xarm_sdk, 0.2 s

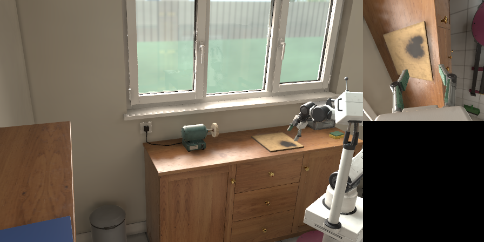R 438 -89 934, 41 -19 -89, -80 39 -45, 80. Base. Camera -554 1881 1808, 68 -64 -36, -68 -73 1
arm.set_servo_cartesian([437.8, -88.7, 934.0, -153.0, 0.1, -115.6])
arm.set_gripper_position(538)
base.move(0.0, 0.0, 0.0)

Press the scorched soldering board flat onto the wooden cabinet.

finish()
